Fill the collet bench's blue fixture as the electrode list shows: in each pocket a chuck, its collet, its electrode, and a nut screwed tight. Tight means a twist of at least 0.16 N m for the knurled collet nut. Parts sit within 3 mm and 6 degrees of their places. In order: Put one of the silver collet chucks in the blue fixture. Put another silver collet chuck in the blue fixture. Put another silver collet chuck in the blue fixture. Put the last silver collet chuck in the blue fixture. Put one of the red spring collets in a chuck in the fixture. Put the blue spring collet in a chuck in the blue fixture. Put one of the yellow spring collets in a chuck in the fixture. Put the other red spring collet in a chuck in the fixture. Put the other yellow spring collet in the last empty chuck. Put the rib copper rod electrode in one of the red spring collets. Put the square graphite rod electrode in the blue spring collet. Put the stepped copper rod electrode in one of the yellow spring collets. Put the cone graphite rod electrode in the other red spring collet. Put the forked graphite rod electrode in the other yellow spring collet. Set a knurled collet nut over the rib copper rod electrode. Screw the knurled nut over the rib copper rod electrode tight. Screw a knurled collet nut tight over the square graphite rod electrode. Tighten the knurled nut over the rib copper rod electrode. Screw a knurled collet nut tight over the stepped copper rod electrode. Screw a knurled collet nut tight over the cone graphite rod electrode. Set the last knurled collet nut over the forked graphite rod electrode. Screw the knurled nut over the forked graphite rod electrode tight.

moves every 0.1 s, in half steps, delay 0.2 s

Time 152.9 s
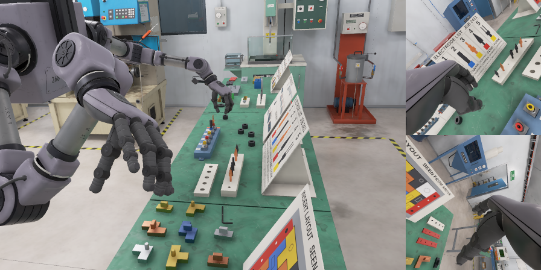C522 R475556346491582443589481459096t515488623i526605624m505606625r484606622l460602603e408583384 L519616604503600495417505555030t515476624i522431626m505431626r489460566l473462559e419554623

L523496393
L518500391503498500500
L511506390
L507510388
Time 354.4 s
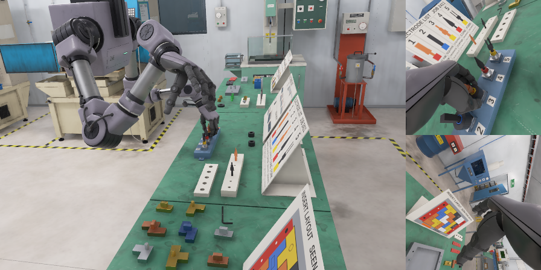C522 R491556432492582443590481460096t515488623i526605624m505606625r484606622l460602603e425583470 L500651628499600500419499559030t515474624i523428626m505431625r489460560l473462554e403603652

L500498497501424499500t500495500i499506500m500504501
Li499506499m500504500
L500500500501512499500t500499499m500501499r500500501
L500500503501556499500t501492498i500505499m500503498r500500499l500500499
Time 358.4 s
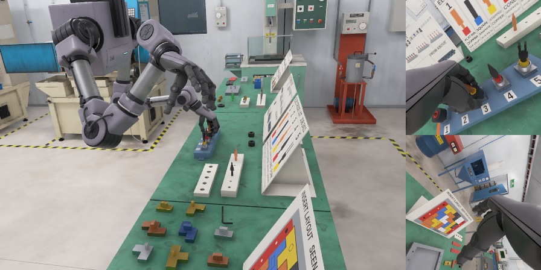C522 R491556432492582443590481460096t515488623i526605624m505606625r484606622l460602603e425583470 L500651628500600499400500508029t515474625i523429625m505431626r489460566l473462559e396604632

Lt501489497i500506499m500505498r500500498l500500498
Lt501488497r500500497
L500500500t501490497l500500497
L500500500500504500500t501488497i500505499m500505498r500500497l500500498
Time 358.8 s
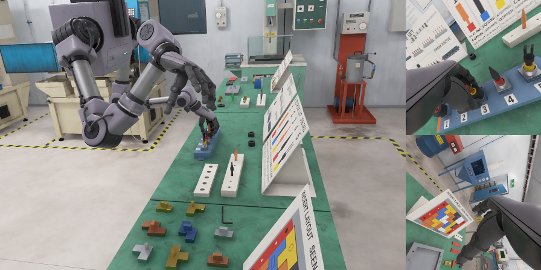C522 R491556432492582443590481460096t515488623i526605624m505606625r484606622l460602603e425583470 L500651628500600500400500505027t515473624i522431625m505432625r489460564l473462558e396604631

L500500500500524500500m500506498r500500497l500500498
L500500500500548500500l500500498
L500500503500574500500t501487497i500506499r500500497l500500498
L501500501499596501500t501485496i499507498m500507497l500500498
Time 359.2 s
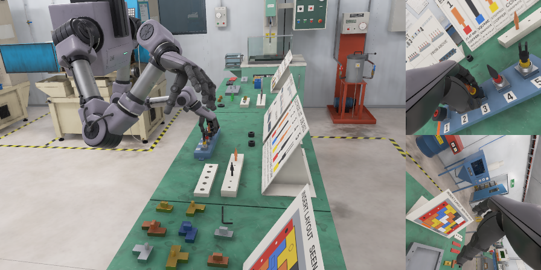C522 R491556432492582443590481460096t515488623i526605624m505606625r484606622l460602603e425583470 L500651628500600500403500522026t515473624i522431625m505433625r489460561l473462555e397604637

L501500501499606501500t501484495i499508498m500508497r500499497l500499498
L500500503499608501500t501483495l500499498
L499500501499606501500r500499498l500499498
L499500501499602501500t501488497i500506499m500506498
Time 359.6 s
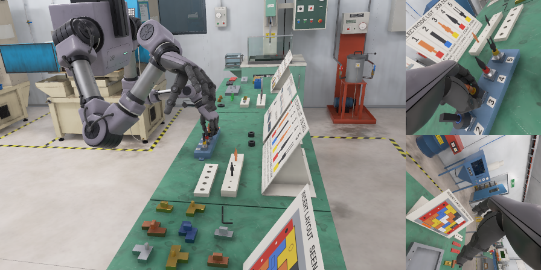C522 R491556432492582443589481460096t515488623i526605624m505606625r484606622l460602603e425583470 L501651628500600501443499582025t515472624i522431625m505433625r488459558l473461553e409602659

L499500501499564501500t500496499i500502499m500502499r500500501l500500501
L499500501499516501500t500501500i500499500m500501500
L497500500499466501500m500499500
L497500500499430501500t500501500
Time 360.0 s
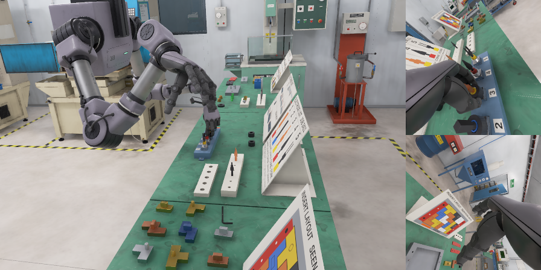C522 R492556432492582443589481460096t515488623i526605624m505606625r484606622l460602603e425583470 L501651628501600500485500599027t515473624i523430625m505432625r488459558l473461553e420601663

L497502500500414500500t500501500i500499500m500499500
L499500499500410500500t501503500i500497500m500498500
L499500499500408500500m500497500
L499500499501410499500t500499500i500501500m500502500r500501508l500501506
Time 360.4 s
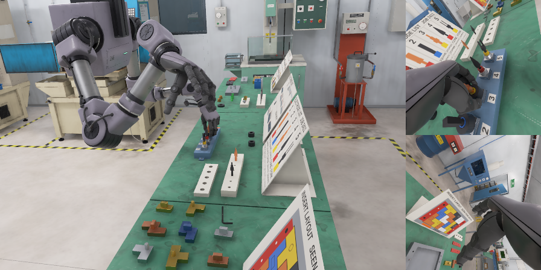C522 R491556432492582443590481460096t515488623i526605624m505606625r484606622l460602603e425583470 L500651628499600500434499575030t515475624i523428625m505430625r488458558l473461553e407602658

L500498497501424499500t500496500i500504500m500505500
L501498499501442499500
L501500501501488499500t500496500i500504500m500505500r500500502
L500500500501532499500t500501500i500504500m500499500
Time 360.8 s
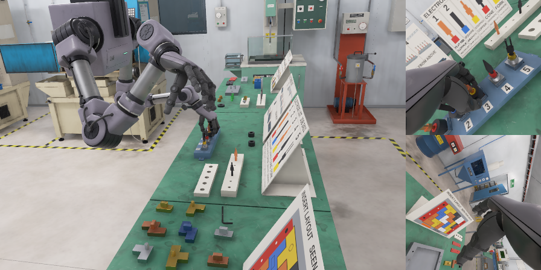C522 R491556432492582443589481460096t515488623i526605624m505606625r484606622l460602603e425583470 L500651628499600499404499530028t515474624i523430625m505432626r489460566l473462559e398604641

L500500503501566499500t500500499i500499500m500501500
L501500501500582500500t500494498i500503499m500504498r500500499
L500500503500588500500t501486497i500506498m500508497r500500497l500500497
L499500501499592501500t501482496i499510498m500509497
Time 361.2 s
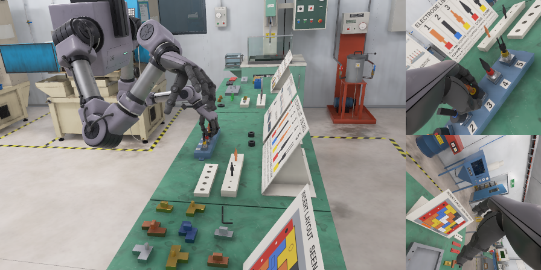C522 R491556432492582443589481460096t515488623i526605624m505606625r484606622l460602603e425583470 L500651628500600501424500564028t515474624i523430625m505433626r489460566l473462559e403603653

L500500500499592501500t501484496r500500497
L500500500499584501500r500500497l500500498
L497500500499556501500l500500498
Lr500500497l500500498
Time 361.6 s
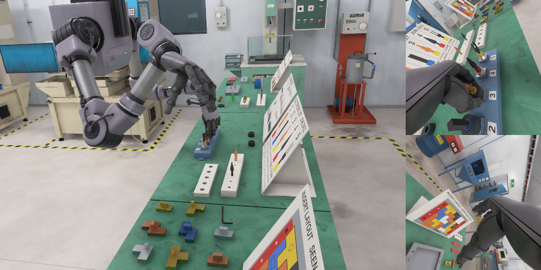C522 R492556432492582443589481460096t515488623i526605624m505606625r484606622l460602603e425583470 L501651628501600501480499598024t515471624i523430625m505434625r489460562l473462556e419601663

Lm500508497r500499497l500499498
hold
Lt502489497i499507498m500506498l500500499
Lt501496499i500502499m500502499r500501501l500501500
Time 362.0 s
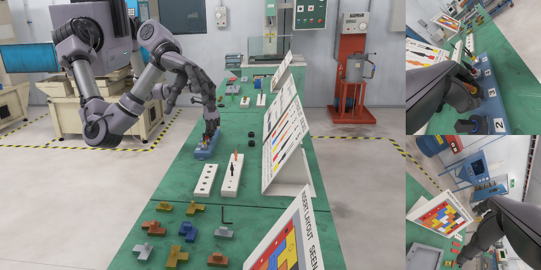C522 R492556432492582443589481460096t515488623i526605624m505606625r484606622l460602603e425583470 L501651628501600500488500599025t515472624i523430625m505434625r488459558l473461553e421601663

L499502501501498501500t500501500i500499500m500499500l500501501
L499502501501496501500
L497500500500494500500t500501500i500499500m500499500
Lt500501500m500499500
L497502500500490500500t500503500i500497500m500497500
L499502499500454500500t500506500i500496500m500494500r500500502l500500502
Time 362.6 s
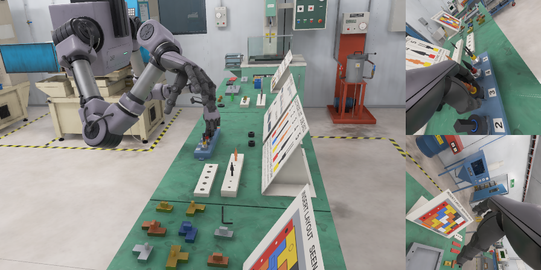C522 R492556432492582443589481460096t515488623i526605624m505606625r484606622l460602603e425583470 L501651628500600500485500599028t514473624i523428625m505432625r489460559l473462554e420601663

L499500499500418500500m500494499r500500504l500500503
L497500500500402500500i500499500m500496500r500500505l500500504
L500500497500398500500i500502500m500499500r500500504
L500498497500394497500m500501500r500500503l500500502
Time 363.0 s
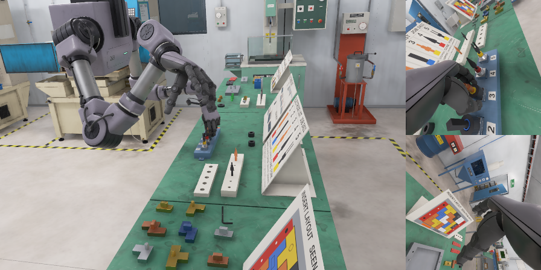C522 R491556432492582443590481460096t515488623i526605624m505606625r484606622l460602603e425583470 L500652628499600500448499585039t514478624i523424625m505426625r489460562l473462556e408602660

L500498497500398497500t501499500
L500498497501414499500t501496500i500504500m500505500l500500501
L503498497501438499500i500505500
L501500499501468499500i500505500m500505500
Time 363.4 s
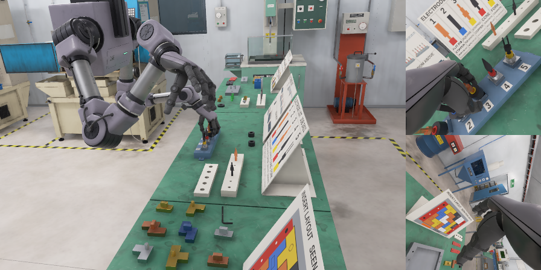C522 R491556432492582443590481460096t515488623i526605624m505606625r484606622l460602603e425583470 L500652628499600499404499527038t515479624i523426625m505426625r489460566l473462559e397604637

Lt500497500i500505500m500505500
L500500503503500500500i500505500m500505500
L501500501503504500500t500497500i500501500m500505500
L500502500t500495499i500504499m500502499
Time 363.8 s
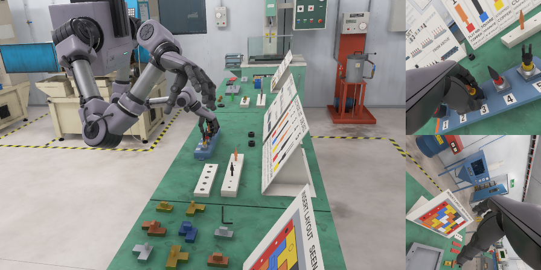C522 R491556432492582443589481460096t515488623i526605624m505606625r484606622l460602603e425583470 L500651628500600499400500506029t515475624i522431626m505432625r489460566l473462559e396604631

Lt501483496i499509498m500507497r500500498l500500498
Lt502474491i499514496m500511495r500500497
Lt501479494i499511497m500509497l500500497
L500500500500504500500t501479494i499513497m500510497r500500497
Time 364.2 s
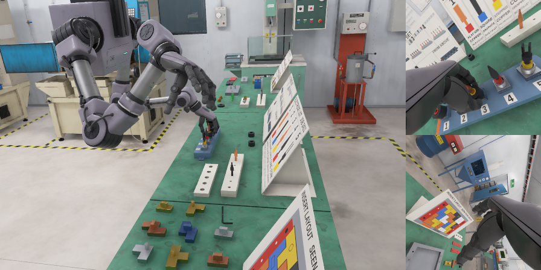C522 R491556432492582443589481460096t515488623i526605624m505606625r484606622l460602603e425583470 L500652628500600500400500508026t516474624i522433626m505434625r489460565l473462559e396604631

L500500500500520500500i499513496m500510496r500500497l500500498
L500500503500538500500l500500498
L500500503500548500500r500500497l500500498
L499500501500550500500t503476492i499514496m500511496l500500498
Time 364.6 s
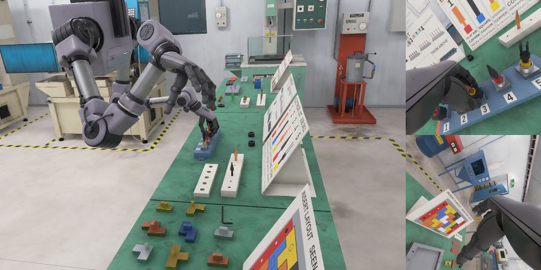C522 R491556432492582443589481460096t515488623i526605624m505606625r484606622l460602603e425583470 L500652628500600500402500518025t515473624i522433626m505434625r489460561l473462556e397604637

L499500501499550501500t503473490i499515495m500513495r500499497l500499498
L500500503499548501500t503470489i499517495m500514494l500499498
L499500501499530501500r500499498l500499498
L499500501500512500500t501471489r500499498l500499498
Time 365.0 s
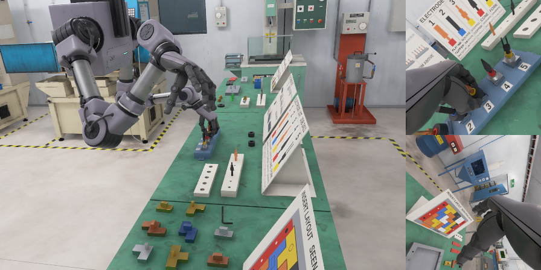C522 R492556432492582443589481460096t515488623i526605624m505606625r484606622l460602603e425583470 L500652628500600500414500552024t516473624i522433625m505434625r488459558l473462553e401604650

Lr500499499
hold
L499500501499504501500
L499500501500522500500
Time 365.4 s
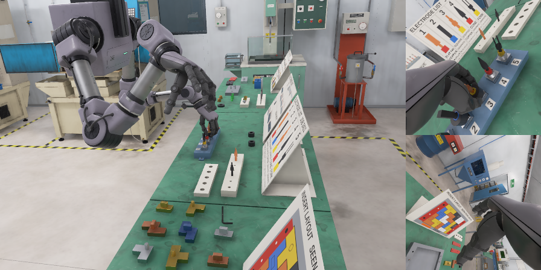C522 R491556432492582443589481460096t515488623i526605624m505606625r484606622l460602603e425583470 L501652628500600500419500559024t517472624i522432626m505434625r488458556l472461551e402603652

L499500501500540500500
L499500501500550500500
L499500501500552500500
L499502501500552500500t498472489i499519494r500499499l500499500
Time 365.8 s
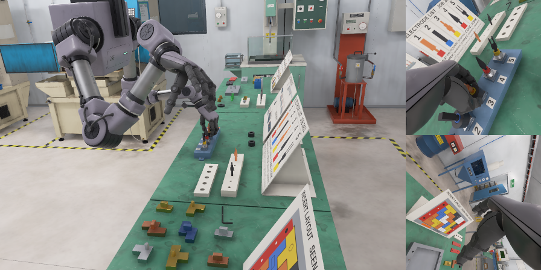C522 R492556432492582443589481460096t515488623i526605624m505606625r484606622l460602603e425583470 L501652628500600500432500573024t518472624i522432626m505434625r488458556l472460551e407602658

L499500501500548503500
L497500500500532503500
hold
Lm500511496
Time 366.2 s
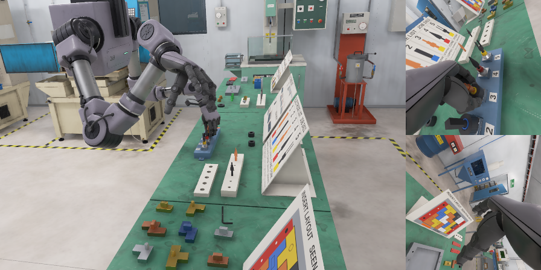C522 R492556432492582443589481460096t515488623i526605624m505606625r484606622l460602603e425583470 L501652628500600500461500592022t515471624i522432626m505436624r488457555l472460551e415601663

hold
L492502500499504501500
L493502501500516500500
L494502500501530501500
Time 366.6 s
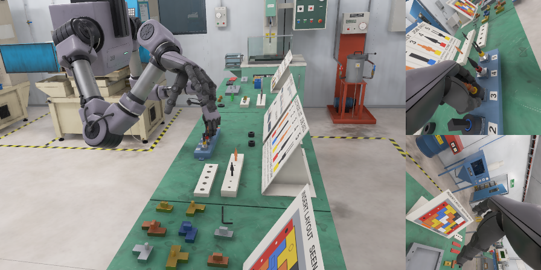C522 R492556432492582443589481460096t515488623i526605624m505606625r484606622l460602603e425583470 L501652628501600500463500593022t515471624i522432626m505437625r488457555l472460551e415601663

L494502500501536501500
L493502501500534503500
L492502500500522503500
Lt500473490i498521493
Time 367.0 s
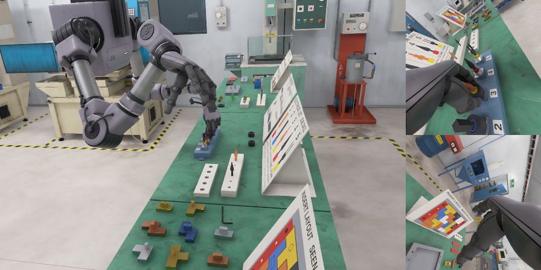C522 R492556432492582443589481460096t515488623i526605624m505606625r484606622l460602603e425583470 L502652628501600500484500599022t516471623i522431626m505437625r488457555l472460551e420601663

Lt505473490i498523492m500509496
hold
Lt506480494i499518495m500507498
L490504501501492501500t502493498i500506499m500502499
L490504501501482501500t499500500i500499500m500499500
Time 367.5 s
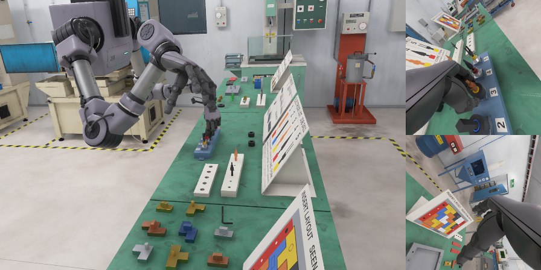C522 R492556432492582443589481460096t515488623i526605624m505606625r484606622l460602603e425583470 L502651628501600500487500599018t511469623i522432626m505440624r488457555l472460551e422601663

L490502501500482503500t500500499
L492502500499486501500t501501500i500499500m500499500
L494502500500492500500
L494502500t502502500i500497500m500498500
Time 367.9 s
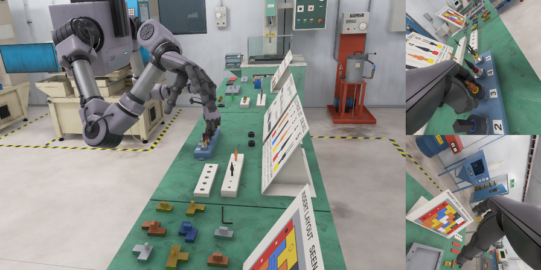C522 R492556432492582443589481460096t515488623i526605624m505606625r484606622l460602603e425583470 L501651628500600500477500597022t509470623i523430626m505437624r488457555l472460551e418601664

Lt503507500i501494499m500492499r500501503l500501502
Lt505512501i501490499m500486500r500503506l500501504
Lt505512501i501494500m500486500r500502507l500501504
Lt502506501i500499500m500490500r500502506l500501505
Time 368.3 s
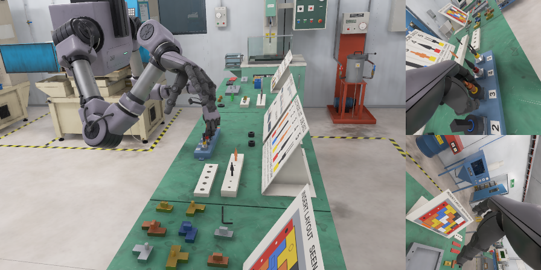C522 R491556432492582443590481460096t515488623i526605624m505606625r484606622l460602603e425583470 L500652628500600500475500597032t512475623i523426625m505432624r488458557l472460552e418601664

Lm500498500r500500505l500501504
Lm500503501
Lt500499500i500501500r500500502l500501502
L500492500i500501500
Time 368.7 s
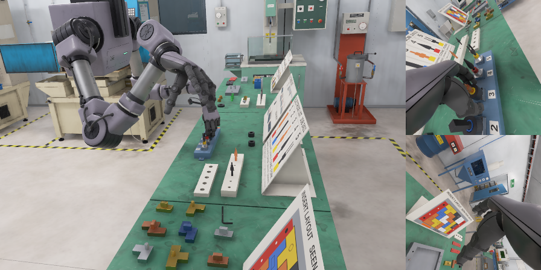C522 R491556432492582443589481460096t515488623i526605624m505606625r484606622l460602603e425583470 L500652628500600500474500597047t515484624i523423625m505420624r489460564l473461558e418601663

L500476500
L500454500
L500432500
L501424501
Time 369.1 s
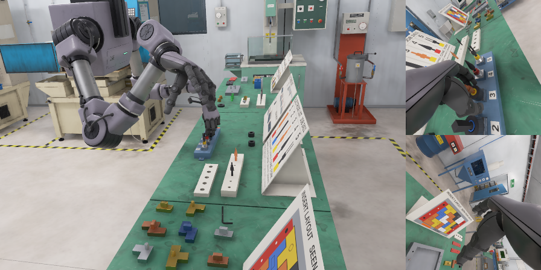C522 R491556432492582443590481460096t515488623i526605624m505606625r484606622l460602603e425583470 L500648628500600500474500597045t515483624i523424625m505424625r489460566l473462559e418600666

L501432501
L500446500
L499464499
L500480500
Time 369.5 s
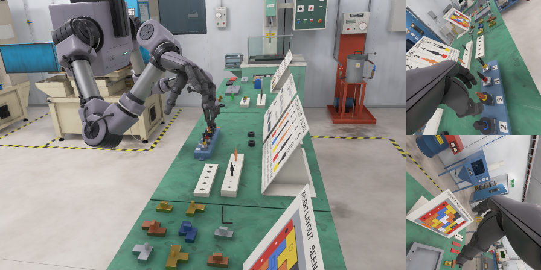C522 R491556432492582443590481460096t515488623i526605624m505606625r484606622l460602603e425583470 L501633628501600500474500597044t515483624i523424625m505424625r489460566l473462559e420596674

L500492500
hold
hold
hold
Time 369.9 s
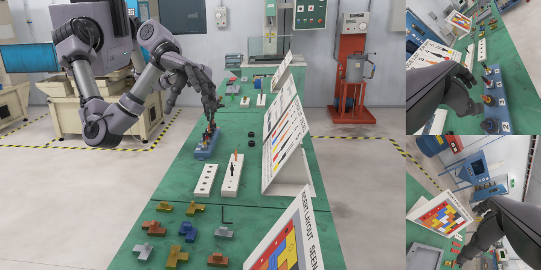C522 R491556432492582443589481460096t515488623i526605624m505606625r484606622l460602603e425583470 L500629628500600500474500597044t515483624i523424625m505424625r489460566l473462559e421595675

hold
B499499496
B494498484
B488498467
B482497451
B478497439
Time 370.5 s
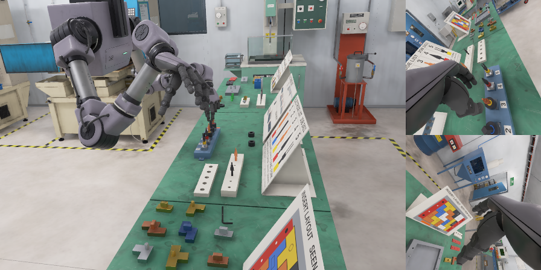C522 R482556428489582443587481455096t515488623i526605624m505606625r484606622l460602603e417583469 L500629623500600500479500598044t515483624i523424625m505424625r489460566l473462559e423595674

B476497434
B476497434
B478497439
B482497448
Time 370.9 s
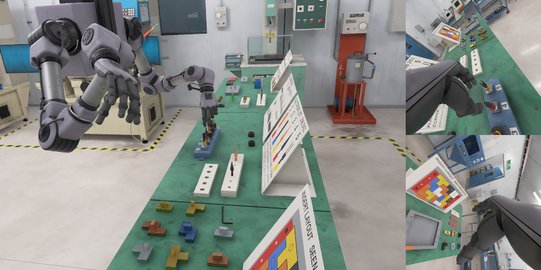C522 R441556415479582447577481440096t515488623i526605624m505606625r484606622l460602603e385583468 L497629603500600500498500600044t515483624i523424625m505424625r489460566l473462559e431595668

B487498462
B493499480
hold
hold
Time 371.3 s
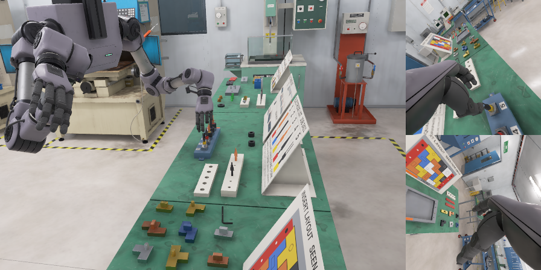C522 R415556411472582450570481431096t515488623i526605624m505606625r484606622l460602603e366583470 L493629592500600500510500599044t515483624i523424625m505424625r489460566l473462559e435595663

hold
hold
hold
L508492508500494500500
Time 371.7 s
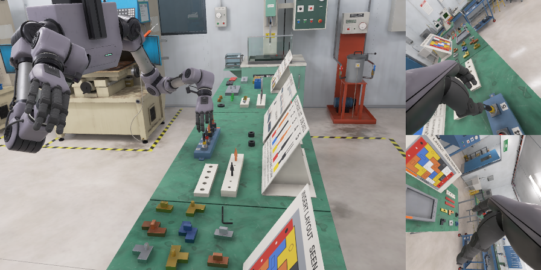C522 R416556411472582450570481431096t515488623i526605624m505606625r484606622l460602603e367583471 L493629592500600500510500600044t515483624i523424625m505424625r489460566l473462559e435595664

L520484517500488500500
L537484531500484500500
L552488544500480500500
L568492559500478500500
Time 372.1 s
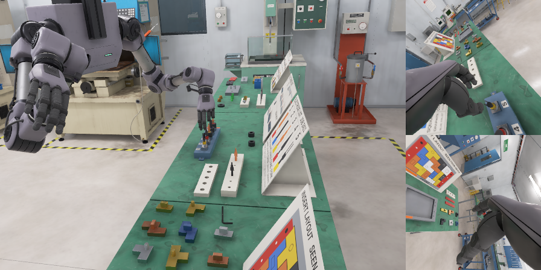C522 R416556411472582450570481431096t515488623i526605624m505606625r484606622l460602603e367583471 L497627595500600500503500600044t515483624i523424625m505424625r489460566l473462559e439590670

L574498568500478500500
L578502569499478499500
L579506568499476499500
L581510569500476500500
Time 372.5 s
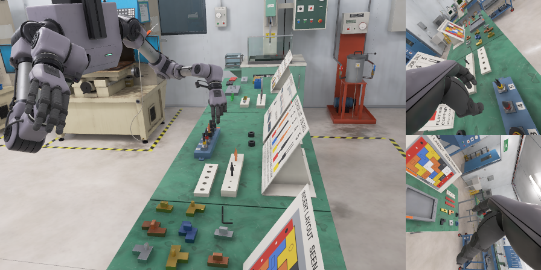C522 R416556411472582450570481431096t515488623i526605624m505606625r484606622l460602603e366583471 L512626609500600500486500599044t515483624i523424625m505424625r489460566l473462559e448574684

L578514569500478500500
L578518569501478499500
L578524569501476499500
L576530565499476499500
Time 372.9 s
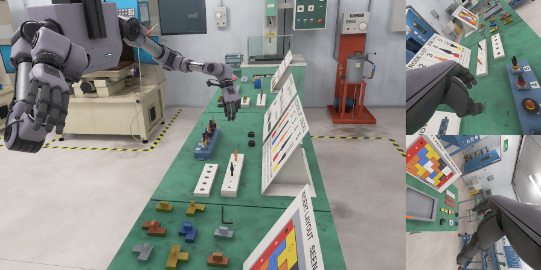C522 R416556411472582450570481431096t515488623i526605624m505606625r484606622l460602603e366583471 L529629624499600500469500595044t515483624i523424625m505424625r489460566l473462559e454568686

L572538564500478497500
L569546561501478499500
L565554557501478499500
L554562545501478499500
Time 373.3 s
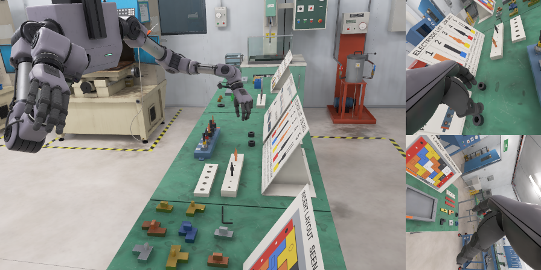C522 R416556411472582450570481431096t515488623i526605624m505606625r484606622l460602603e367583471 L546637638500600499453501588044t515483624i523424625m505424625r489460566l473462559e459573678

L541568535503476500500
L524564521503476500500
L513552510501480499500
L504540504501482499500
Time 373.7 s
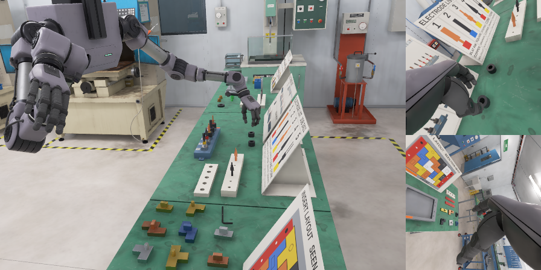C522 R416556411472582450570481431096t515488623i526605624m505606625r484606622l460602603e367583471 L555650646499600499439500579044t515483624i523424625m505424625r489460566l473462559e465578666

L503526500501486499500
L500516500
hold
hold
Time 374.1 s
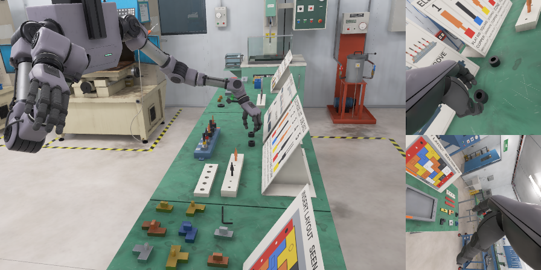C522 R416556411472582450570481431096t515488623i526605624m505606625r484606622l460602603e367583471 L556656647500600499431500573044t515483624i523424625m505424625r489460566l473462559e465580663

hold
hold
L500508500
L501518499t500499500i500502500m500502500
L501524499501498501500t500496500i500505500m500505500
